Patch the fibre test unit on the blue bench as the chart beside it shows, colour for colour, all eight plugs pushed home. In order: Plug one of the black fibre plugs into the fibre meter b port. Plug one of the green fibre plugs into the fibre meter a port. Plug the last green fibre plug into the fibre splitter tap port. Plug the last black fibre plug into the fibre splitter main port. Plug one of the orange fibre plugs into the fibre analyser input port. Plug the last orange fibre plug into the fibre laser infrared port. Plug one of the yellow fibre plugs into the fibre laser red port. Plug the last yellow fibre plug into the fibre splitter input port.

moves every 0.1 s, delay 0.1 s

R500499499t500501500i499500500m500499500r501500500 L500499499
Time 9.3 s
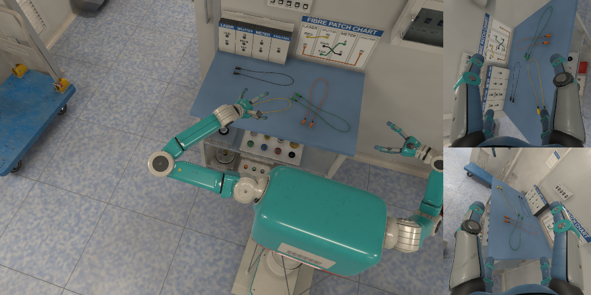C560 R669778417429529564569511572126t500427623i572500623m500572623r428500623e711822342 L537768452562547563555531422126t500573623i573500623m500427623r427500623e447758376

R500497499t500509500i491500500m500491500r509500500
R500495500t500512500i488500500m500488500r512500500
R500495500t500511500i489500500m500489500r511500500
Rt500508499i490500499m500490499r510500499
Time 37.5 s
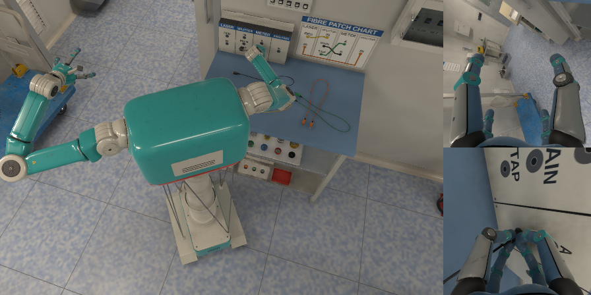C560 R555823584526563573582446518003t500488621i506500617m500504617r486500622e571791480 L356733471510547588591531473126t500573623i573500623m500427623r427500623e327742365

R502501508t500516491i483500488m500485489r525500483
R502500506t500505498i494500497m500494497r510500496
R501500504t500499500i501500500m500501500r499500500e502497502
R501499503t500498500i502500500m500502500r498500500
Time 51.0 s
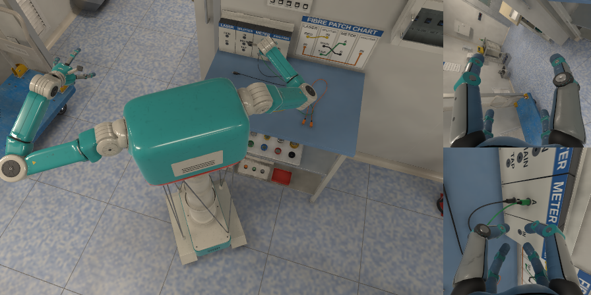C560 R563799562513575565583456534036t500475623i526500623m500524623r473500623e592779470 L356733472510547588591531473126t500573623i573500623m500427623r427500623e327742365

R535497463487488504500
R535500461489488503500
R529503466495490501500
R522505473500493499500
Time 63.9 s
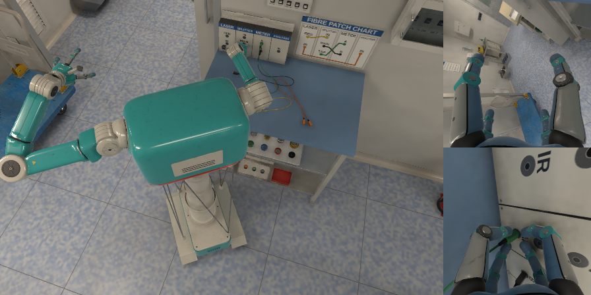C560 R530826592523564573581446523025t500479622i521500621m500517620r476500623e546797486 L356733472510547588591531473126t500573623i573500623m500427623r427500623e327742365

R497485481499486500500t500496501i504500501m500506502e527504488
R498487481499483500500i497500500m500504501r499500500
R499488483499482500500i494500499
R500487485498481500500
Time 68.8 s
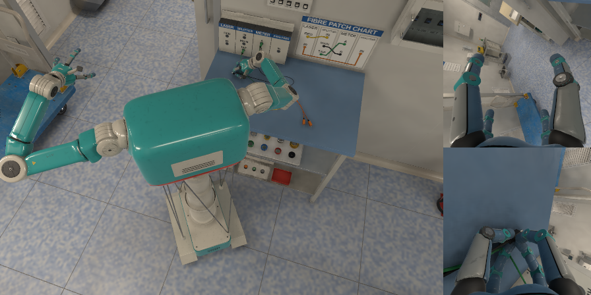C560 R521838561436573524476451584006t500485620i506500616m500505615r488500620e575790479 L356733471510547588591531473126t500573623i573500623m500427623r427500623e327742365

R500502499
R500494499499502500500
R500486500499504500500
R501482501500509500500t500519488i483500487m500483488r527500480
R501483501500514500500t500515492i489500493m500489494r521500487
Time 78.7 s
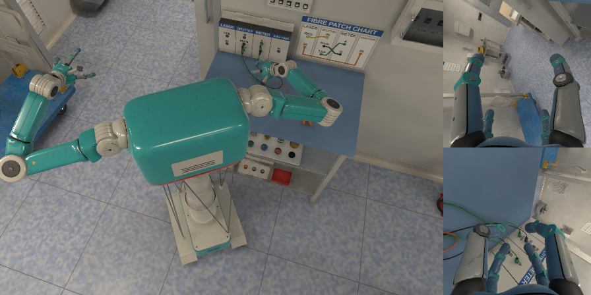C560 R549805530443565550483431570039t500474623i526500623m500526623r474500624e610763437 L356733472510547588591531473126t500573623i573500623m500427623r427500623e327742365

R514501483500481499500
R514501483500481499500
R515501484500481500500
R515502484499481500500
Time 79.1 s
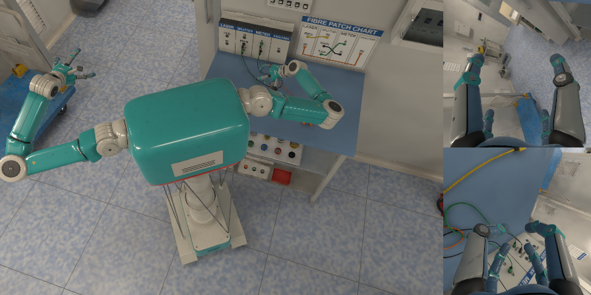C560 R554806522432565533464431563039t500474623i526500623m500526623r474500624e610764435 L356733472510547588591531473126t500573623i573500623m500427623r427500623e327742365

R515502485498481499500
R515502485497481498500
R515503485497481498500
R515504485497481497500
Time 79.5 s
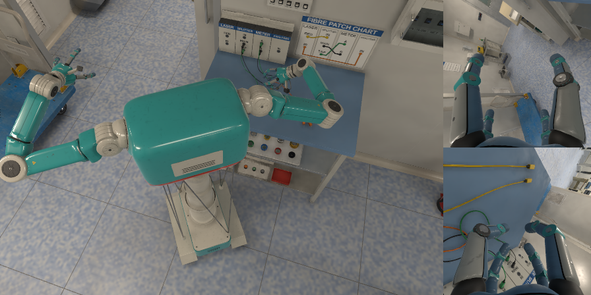C560 R560807516426566513449433553039t500474623i526500623m500526623r474500624e610764437 L356733472510547588591531473126t500573623i573500623m500427623r427500623e327742365

R516504485496482497500
R516504485496482497500
R516504486497482497500
R516505486497482496500
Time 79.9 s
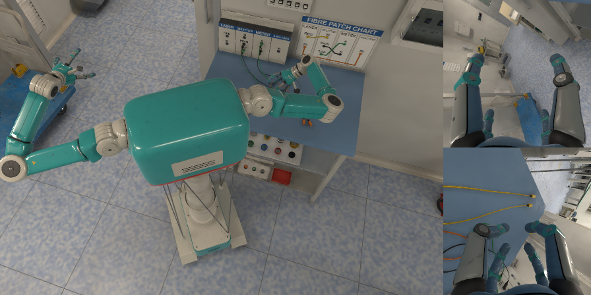C560 R567809507429569487432438539039t500474623i526500623m500526623r474500624e610761444 L356733472510547588591531473126t500573623i573500623m500427623r427500623e327742365

R517505486496481496500
R517506486497481496500
R517506486498482495500
R518507486498482495500e500491510
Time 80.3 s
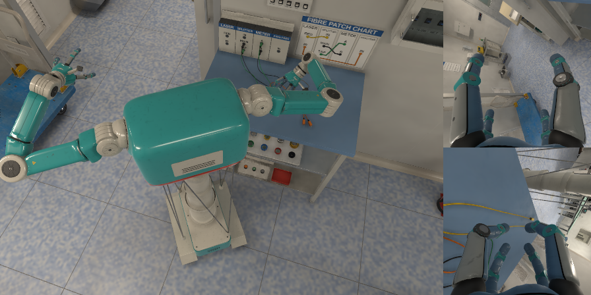C560 R574812501440571465421443521039t500474623i526500623m500526623r474500624e610759449 L356733472510547588591531473126t500573623i573500623m500427623r427500623e327742365

R518507486498482496500e501485512
R519508486498482496500e501485511
R520509486499482496500e500489509
R521510486500481496500e500488509
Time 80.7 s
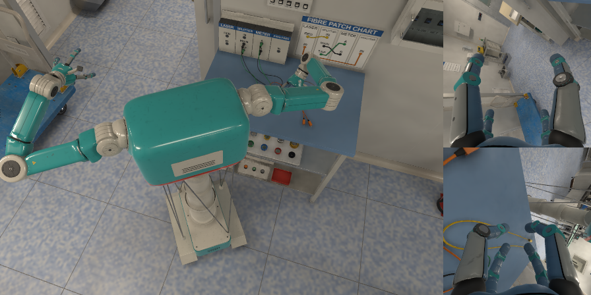C560 R582815495454573450415448503039t500474623i526500623m500526623r474500624e610754452 L356733472510547588591531473126t500573623i573500623m500427623r427500623e327742365

R523511485500481497500e500490507
R524512485500482497500
R526513487500482498500
R527514489501483499500
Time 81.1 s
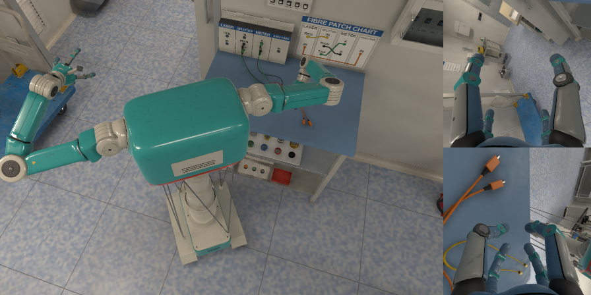C560 R592820488473575439415452479039t500474623i526500623m500526623r474500624e610750454 L356733472510547588591531473126t500573623i573500623m500427623r427500623e328742365

R525515495501487499500
R522515500500492499500
R516511506500496500500
R510507508
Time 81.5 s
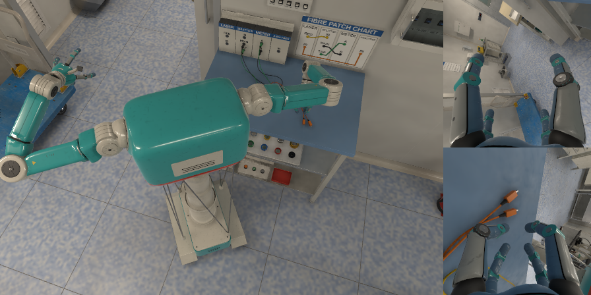C560 R603827485486575435420453463039t500474623i526500623m500526623r474500624e610753455 L356733471510547588591531473126t500573623i573500623m500427623r427500623e328742365

R504504505
hold
hold
hold
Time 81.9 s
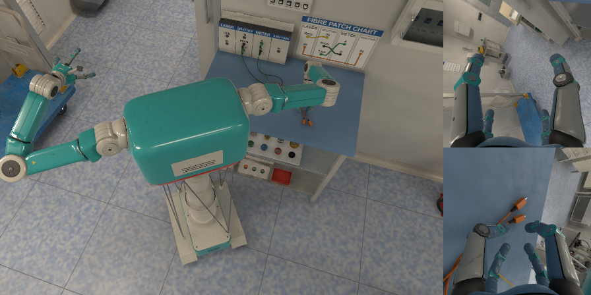C560 R606829487487575435421453462039t500474623i526500623m500526623r474500624e608756457 L356733472510547588591531473126t500573623i573500623m500427623r427500623e328742365

R501500493
R502503485500501500500
R503505481500502500500
R502507482500502500500
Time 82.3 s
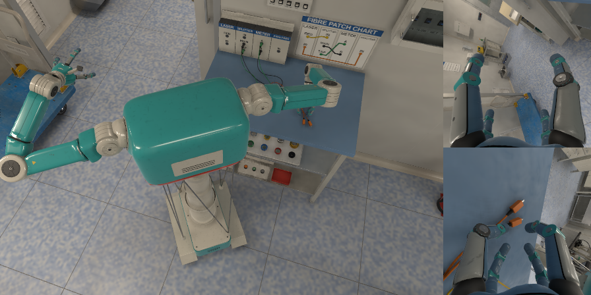C560 R606831482486575436420453463039t500474623i526500623m500526623r474500624e610754453 L356733471510547588591531473126t500573623i573500623m500427623r427500623e327742365

R501509484500502500500
R501510486
R501510490
R500509494t500503500i496500500m500497500r504500499
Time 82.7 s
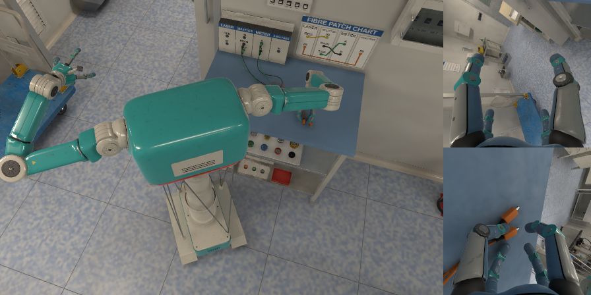C560 R606835476485575436419453464038t500475622i526500623m500526623r474500623e611755450 L356733471510547588591531473126t500573623i573500623m500427623r427500623e327742365

R500506497t500504499i492500497m500492497r508500497
R500506498500500500500t500511495i479500490m500480491r519500491
R500506498t500519490i468500481m500468481r529500482
R500504498t500520488i469500478m500469479r530500479
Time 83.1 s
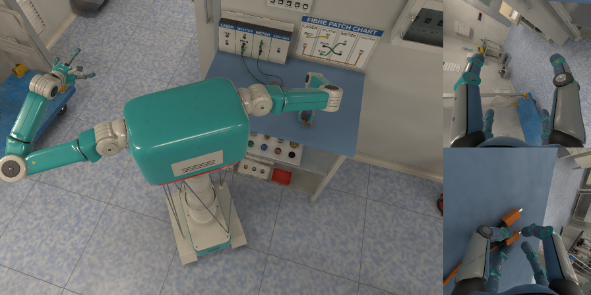C560 R606837476485576436419453464017t500484619i514500618m500514619r486500619e610756450 L356733472510547588591531473126t500573623i573500623m500427623r427500623e328742365

R500502499t500517491i481500488m500480487r527500482
R500504499t500517490i483500489m500484490
hold
R501505498t500518489i482500488m500483489r528500480
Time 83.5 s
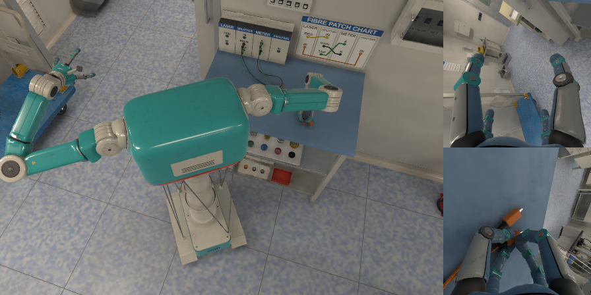C560 R606837476485575436419453464006t500486619i506500614m500505614r487500619e610756450 L356733471510547588591531473126t500573623i573500623m500427623r427500623e328742365

hold
hold
R497495500
R493484505
